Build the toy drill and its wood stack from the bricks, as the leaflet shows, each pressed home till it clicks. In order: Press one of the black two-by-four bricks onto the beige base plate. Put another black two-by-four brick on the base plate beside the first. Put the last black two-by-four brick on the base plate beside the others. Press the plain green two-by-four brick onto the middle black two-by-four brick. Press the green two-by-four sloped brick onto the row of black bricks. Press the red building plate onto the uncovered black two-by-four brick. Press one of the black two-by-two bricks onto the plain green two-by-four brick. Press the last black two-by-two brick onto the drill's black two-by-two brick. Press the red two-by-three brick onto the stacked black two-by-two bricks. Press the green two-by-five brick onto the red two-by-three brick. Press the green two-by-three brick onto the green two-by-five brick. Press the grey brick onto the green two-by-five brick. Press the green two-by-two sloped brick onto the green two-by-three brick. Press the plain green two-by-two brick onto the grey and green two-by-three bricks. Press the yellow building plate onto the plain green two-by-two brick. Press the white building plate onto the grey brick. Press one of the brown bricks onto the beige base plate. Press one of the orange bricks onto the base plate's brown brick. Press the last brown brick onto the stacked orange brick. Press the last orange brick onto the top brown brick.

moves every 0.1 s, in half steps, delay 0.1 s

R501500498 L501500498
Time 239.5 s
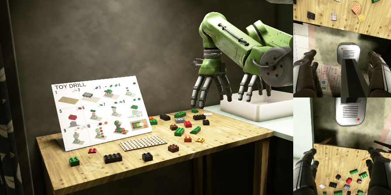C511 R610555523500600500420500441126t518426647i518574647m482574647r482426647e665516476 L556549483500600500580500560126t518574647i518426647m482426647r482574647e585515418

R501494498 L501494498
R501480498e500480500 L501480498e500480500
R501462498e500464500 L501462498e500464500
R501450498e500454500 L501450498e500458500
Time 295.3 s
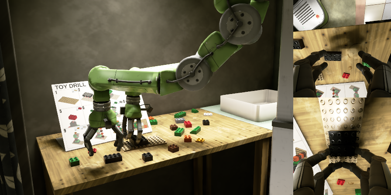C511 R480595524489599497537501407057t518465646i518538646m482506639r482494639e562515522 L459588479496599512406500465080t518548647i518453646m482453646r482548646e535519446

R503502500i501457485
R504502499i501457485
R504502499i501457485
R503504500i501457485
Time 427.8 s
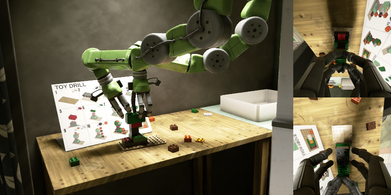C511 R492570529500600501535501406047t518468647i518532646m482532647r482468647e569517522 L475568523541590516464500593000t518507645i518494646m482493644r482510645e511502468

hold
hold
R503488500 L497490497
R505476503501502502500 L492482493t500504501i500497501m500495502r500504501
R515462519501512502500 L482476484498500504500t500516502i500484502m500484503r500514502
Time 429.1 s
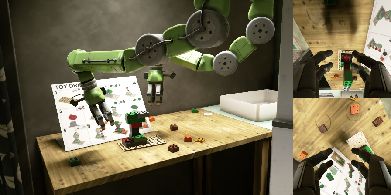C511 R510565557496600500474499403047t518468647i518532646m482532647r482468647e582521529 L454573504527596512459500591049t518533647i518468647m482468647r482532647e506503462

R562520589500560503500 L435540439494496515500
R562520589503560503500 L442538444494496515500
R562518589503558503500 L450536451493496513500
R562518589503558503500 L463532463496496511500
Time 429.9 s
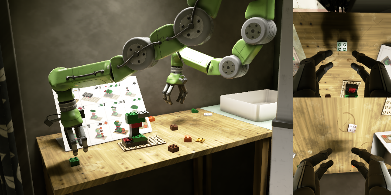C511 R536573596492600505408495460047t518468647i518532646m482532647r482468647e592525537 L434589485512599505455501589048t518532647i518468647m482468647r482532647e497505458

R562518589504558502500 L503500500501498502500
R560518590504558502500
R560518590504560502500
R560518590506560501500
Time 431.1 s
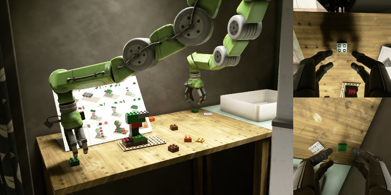C511 R571586649504599515431492572047t518468647i518532646m482532647r482468647e593515568 L434590485511599506454500589048t518532647i518468647m482468647r482532647e497506458

R508514509502508499500
hold
hold
R500498497
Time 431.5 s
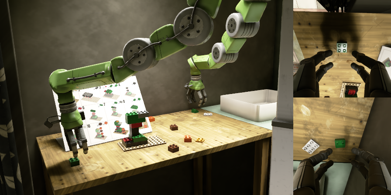C511 R575590655507599516440491580047t518468647i518532646m482532647r482468647e592512572 L434590485511599506454500589048t518532647i518468647m482468647r482532647e497506458

hold
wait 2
R500498497 L500500497
R499498496 L499500496
hold
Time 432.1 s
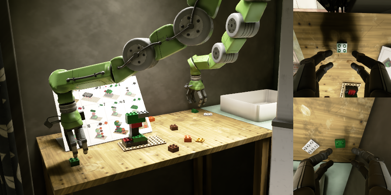C511 R574590654507599516440491579047t518468647i518532646m482532647r482468647e592512572 L433591485511599506454500589048t518532647i518468647m482468647r482532647e497505458

hold
hold
R500504497
R499512496
R501524494
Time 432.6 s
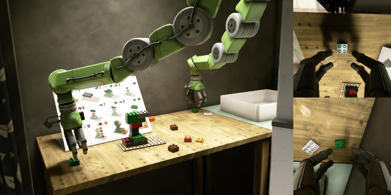C511 R574591654507599516440491579047t518468647i518532646m482532647r482468647e592512572 L433591485511599506454500589048t518532647i518468647m482468647r482532647e497505458

R502530496
R502530496
R500522497
R500514497
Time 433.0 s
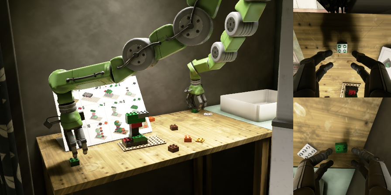C511 R574597654507599516440492579047t518468647i518532646m482532647r482468647e592511573 L433591485511599506454500589048t518532647i518468647m482468647r482532647e497505458

R500508497
hold
hold
hold
hold
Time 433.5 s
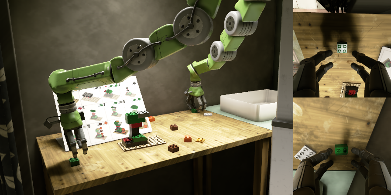C511 R574599654507599516440491579047t518468647i518532646m482532647r482468647e591510574 L433591485511599506454500589048t518532647i518468647m482468647r482532647e497505458

Rt500503500i500497500m500497500r500503500
Rt500509500i500492500m500491500r500509500
Rt500512500i500488500m500488500r500512500
Rt500512500i500488500m500488500r500512500
Rt500512500i500488500m500488500r500513500
Rt500505498i500494498m500495498r500505498
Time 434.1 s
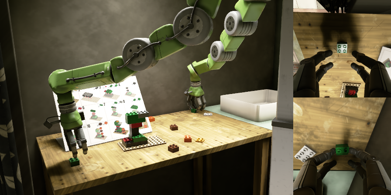C511 R574599654507599516440491579030t518478647i518524647m482523647r482477647e591510574 L433591485511599506454500589048t518532647i518468647m482468647r482532647e497505458

Rt500513494i500479492m500484493r500516493
Rt500522489i500466483m500475486r500525486
Rt500525488i500464481m500474485r500526485
R500488497t500527488i500462481m500480489r500520489
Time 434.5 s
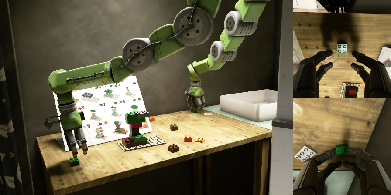C511 R574599654507599516440491579026t518480647i518522647m482509643r482491643e591510574 L433591485511599506454500589048t518532647i518468647m482468647r482532647e497505458

R498474494500498500500
R490456485500490500500
R479444468500482500500
R464444446500470500500
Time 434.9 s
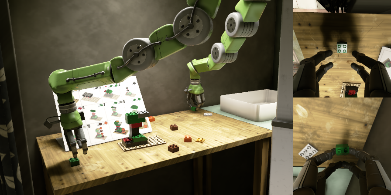C511 R573595653506599516437491577025t518481647i518522646m482505641r482495641e592513571 L433591485511599506454500589048t518532647i518468647m482468647r482532647e497505458

R452452428500458500500
R443464417499450498500
R438472414499448498500
R437476415499446498500
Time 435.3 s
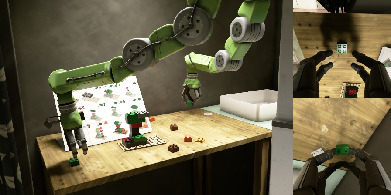C511 R563584639502598517418491557025t518481647i518522646m482505641r482495641e592521557 L433591485511599506454500589048t518532647i518468647m482468647r482532647e497505458

R438478417499446498500
R438478414499446498500
R438480414497446500500
R439480415497446500500
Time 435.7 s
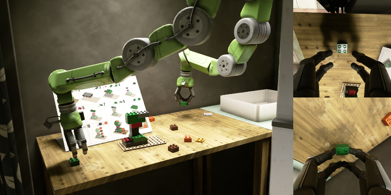C511 R551580623497598517404493526025t518481647i518522646m482505641r482495641e592525545 L433591485511599506454500589048t518532647i518468647m482468647r482532647e497505458

R439478415499448498500
R439478415500448500500
R438478417500446500500
R438478417500446500500
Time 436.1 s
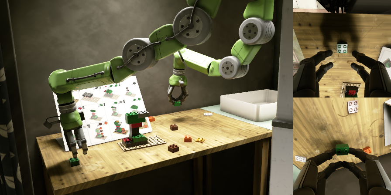C511 R536575603491599514402494482025t518481647i518522646m482505641r482495641e592526537 L433591485511599506454500589048t518532647i518468647m482468647r482532647e497505458

R439478415499448498500
R439478415497448500500
R441478417498448501500
R439478418500446500500
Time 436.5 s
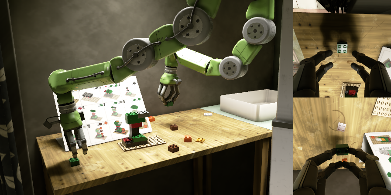C511 R524571587488599511414495450025t518481647i518522646m482505641r482495641e590526533 L433591485511599506454500589048t518532647i518468647m482468647r482532647e497505458

R439478418500446500500
R438478417500448500500
R439478415500448500500
R441476417500448500500
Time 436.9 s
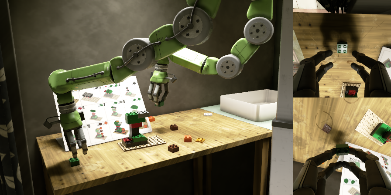C511 R509566567485599505443496418025t518481647i518522646m482505641r482495641e585524530 L433591485511599506454500589048t518532647i518468647m482468647r482532647e497505458

R441476417498448501500
R439478418498448501500
R439478418500448500500
R441478417500446500500
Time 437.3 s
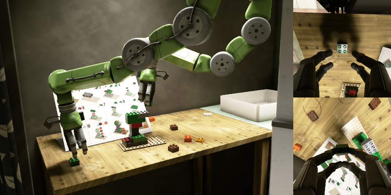C511 R495562549484599500479496402025t518481647i518522646m482505641r482495641e576520528 L433591485511599506454500589048t518532647i518468647m482468647r482532647e497505458

R443480420500448500500
R445484426498452501500
R452492434498458501500
R464506449500468503500
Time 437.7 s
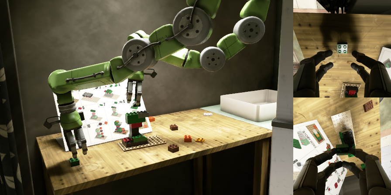C511 R483558533486599495513497401025t518481647i518522646m482505641r482495641e565515525 L433591485511599506454500589048t518532647i518468647m482468647r482532647e497505458

R477516465501478502500
R489518480500488500500
R497514493498494501500
R503508500
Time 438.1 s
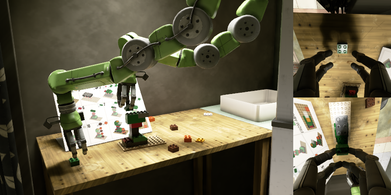C511 R475560523488599492535497406025t518481647i518522646m482505641r482495641e559512522 L433591485511599506454500589048t518532647i518468647m482468647r482532647e497505458

R504502502
hold
hold
hold
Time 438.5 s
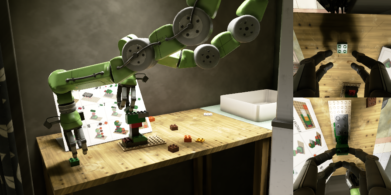C511 R475562523487599492536497407025t518481647i518522646m482505641r482495641e560513522 L433591485511599506454500589048t518532647i518468647m482468647r482532647e497505458

hold
hold
R505498503
hold
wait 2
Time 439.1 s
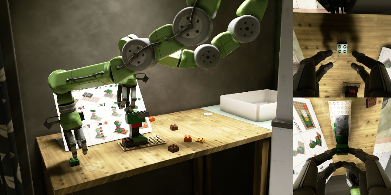C511 R476562523487599492536497407025t518481647i518522646m482505641r482495641e560513522 L433591485511599506454500589048t518532647i518468647m482468647r482532647e497505458

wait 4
R506500501497500500500
R507502499496498498500
R507502499496498498500
R506500501
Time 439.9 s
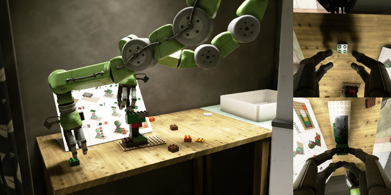C511 R476562523488599490536495407025t518481647i518522646m482505641r482495641e560513523 L433591485511599506454500589048t518532647i518468647m482468647r482532647e497505458

R506502501
hold
R503502500
R503502500
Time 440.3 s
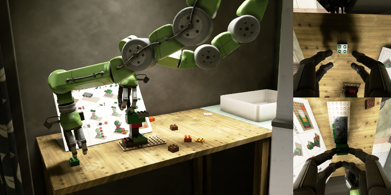C511 R477563523489599489536494407025t518481647i518522646m482505641r482495641e560513523 L433591485511599506454500589048t518532647i518468647m482468647r482532647e497505458

R503504500
R503504500
R503504500
R506508501 L504504499
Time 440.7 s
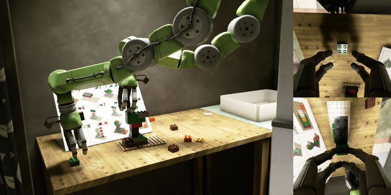C511 R476564523489599489536494407025t518481647i518522646m482505641r482495641e560513523 L433591485511599506454500589048t518532647i518468647m482468647r482532647e497505458

R506514501 L506512501498498501500
R506518501 L507522502
R507520502 L505528503500498500500
R508520501 L503530500500498500500
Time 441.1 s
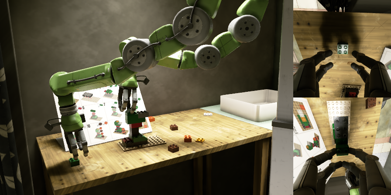C511 R476564523488599489537494407025t518481647i518522646m482505641r482495641e560513523 L434593485511599505454500589048t518532647i518468647m482468647r482532647e497506458

R508520501 L500522500
L503514500
R508518501 L503508500
R506510501 L501504502
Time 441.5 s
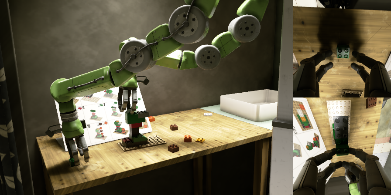C511 R476565523488599489536494407025t518481646i518522646m482505641r482495641e560513523 L434599485511599505453500588048t518532647i518468647m482468647r482532647e495507459

R506502501
R506502501
hold
R506502501
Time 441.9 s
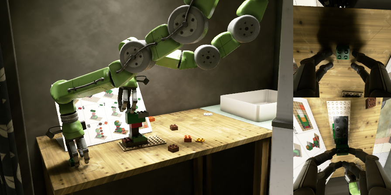C511 R476565523489599489536494407025t518481647i518522646m482505641r482495641e560513523 L434600485511599505453500588048t518532647i518468647m482468647r482532647e495507459

hold
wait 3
L504496502
hold
hold
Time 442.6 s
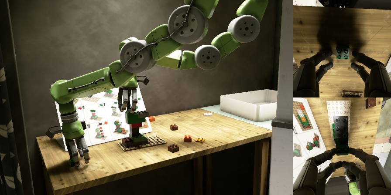C511 R477564523489599489536494407025t518481647i518522646m482505641r482495641e560513523 L434599485511599506453500588048t518532647i518468647m482468647r482532647e495507459

hold
R503500500t500514495i500480493m500490495r500510495 Lt500494500i500506500m500506500r500494500
R503496500t500499500i500499500m500499500r500501500 Lt500489500i500511500m500512500r500488500
Ri500501500m500501500r500499500 Lt500488500i500512500m500512500r500488500
Rt500499500i500501500m500501500r500499500 Lt500488500i500512500m500513500r500487500
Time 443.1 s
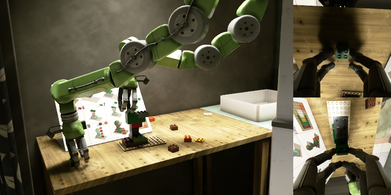C511 R477564523489599489536494407027t518479647i518522647m482506642r482494642e560513523 L434599485511599505453500588038t518526647i518472647m482473647r482527647e495507459

Rt500499500i500501500m500502500r500499500 Lt500493500i500505500m500512500r500487500
Rt500498500i500502500m500502500r500498500 Lt500491496i500514495m500511495r500489495
Rt500492499i500508499m500514502r500486502 Lt500483492i500528488m500521489r500480489
Rt500489499i500511499m500520503r500479503 Lt500476487i500537480m500526483r500474483
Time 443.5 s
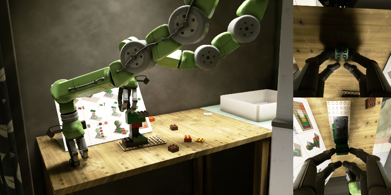C511 R477564523489599489536494407033t518477647i518525647m482509642r482491642e560513523 L434599485511599505453500588027t518520647i518477647m482490644r482510644e495507459

Rt500493500i500508500m500519504r500481504 Li500536481m500519488r500481488
Ri500502500m500513502r500487502 Lt500474488i500538481m500520489r500480489
Rm500507501
hold
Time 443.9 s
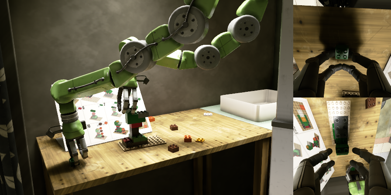C511 R476564523489599489536494407050t518468647i518534646m482528646r482472646e560513523 L434599485511599505453500588025t518519646i518478646m482495641r482505641e495507459

R503496500r500498500 L503496500
R503488500 L503486500
R506476501 L507474502
R518462501500494500500 L516456507
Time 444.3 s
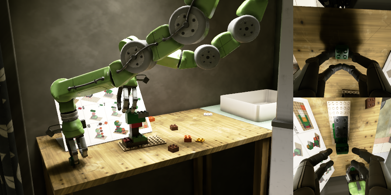C511 R476563523489599489536494407048t518468647i518533646m482531646r482468646e560513523 L434598485511599506453500588025t518519646i518478646m482495641r482505641e496507459

R532454502503484500500 L527440517
R558468502503470500500 L546434532500502500500
R579492503502456499500 L566438547500504500500
R593514504503444497500 L575442555499504498500
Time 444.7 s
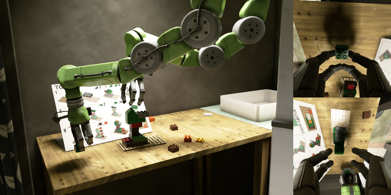C511 R483556523489599489547495412048t518468647i518532646m482531646r482468646e564513523 L439588489510599506453500588025t518519646i518478646m482495641r482505641e504508458

R595526506503438497500 L576444556499504498500
R590532507503434497500 L576442556500504497500
R585532506504432499500 L574440553500506497500
R581532504504434499500 L574438551499506498500
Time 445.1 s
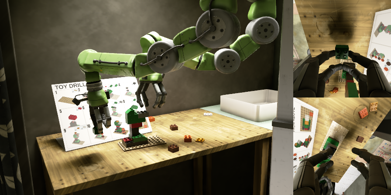C511 R504561524496599488584497446048t518468647i518532646m482531646r482468646e579518522 L456573502510599505456500590025t518519646i518478646m482495641r482505641e516508459

R576534505503434500500 L576438549500506500500
R573536505503434500500 L577440551502506499500
R573538505503434500500 L578446552500506497500
R573540505503434500500 L581454556
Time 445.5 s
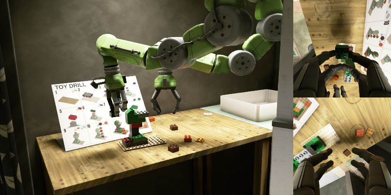C511 R519567525500599489599498486048t518468647i518532646m482531646r482468646e593520521 L470562511510599505460499592025t518519646i518478646m482495641r482505641e524506460

R573540505503434500500 L581464558499504498500
R572542503501434502500 L575484555499504498500
R575542504501434502500 L566500550502504499500
R577542502503434503500 L547520536
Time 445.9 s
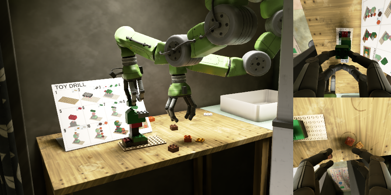C511 R536577526505600492592499540048t518468647i518532646m482531646r482468646e607521519 L488555525510599503463501593025t518519646i518478646m482495641r482505641e529504463

R578542501503436503500 L528532521
R574540499501440502500 L512530508
R567540500500448500500 L504520502
R552538501500460500500 L502508499
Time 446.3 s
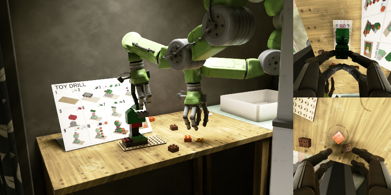C511 R552586527506600496564500577048t518468647i518532646m482531646r482468646e623520516 L494561529511599504464500593025t518519646i518478646m482495641r482505641e531507464

R537536498501472502500 Le500480500
R522528498501486502500e516502497 L500500497e502480499
R510518500500494500500 Le500490500
R502508499
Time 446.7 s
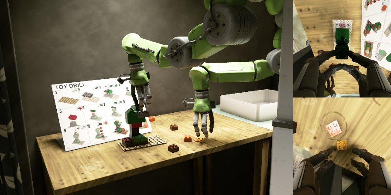C511 R559593527506600497550500587048t518468647i518532646m482531646r482468646e630520515 L494562529511599504463500593025t518519646i518478646m482495641r482505641e531506464

hold
hold
R502500499
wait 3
R500500497 L500500497
hold
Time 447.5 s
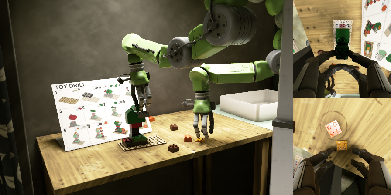C511 R559594527506600497549500587048t518468647i518532646m482531646r482468646e630520515 L494562529511599504463500593025t518519646i518478646m482495641r482505641e531506464

hold
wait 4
L500498497
L497500497
L495500497499500498500
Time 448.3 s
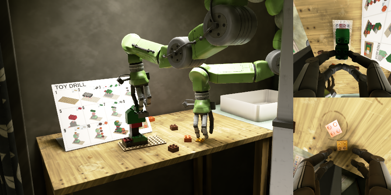C511 R559594527506600497549500587048t518468647i518532646m482531646r482468646e630521515 L493562529511599504463500593025t518519646i518478646m482495641r482505641e531506464

L495502497
L496502498498498501500
L497502497
hold
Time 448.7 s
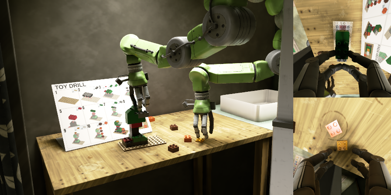C511 R559594527506600497549500587048t518468647i518532646m482531646r482468646e630521515 L492562529511599503463501593025t518519646i518478646m482495641r482505641e530506464

L500502497
L502502499
L502504499
hold
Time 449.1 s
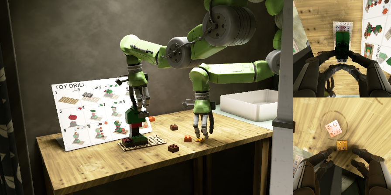C511 R559594527506600497549500587048t518468647i518532646m482531646r482468646e630521515 L492563528511599503463501593025t518519646i518478646m482495641r482505641e530506464

L502502499
L502504499
L502504499
L500508497
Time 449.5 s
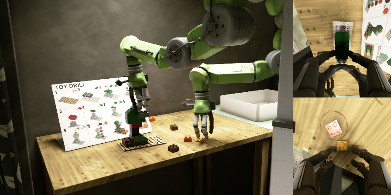C511 R559594527506600497549500587048t518468647i518532646m482531646r482468646e630521515 L492564529511599503463501593025t518519646i518478646m482495641r482505641e530506464

L500514497
L502518496
L501520494
L501518494
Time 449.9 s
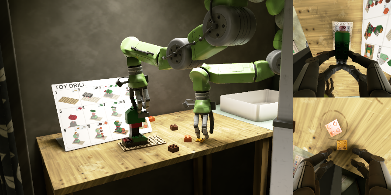C511 R559594527506600497549500587048t518468647i518532646m482531646r482468646e630521515 L492565529510599504463500593025t518519646i518478646m482495641r482505641e530507464

L501520494
hold
L501518494
L502510496499500496500
L500502497
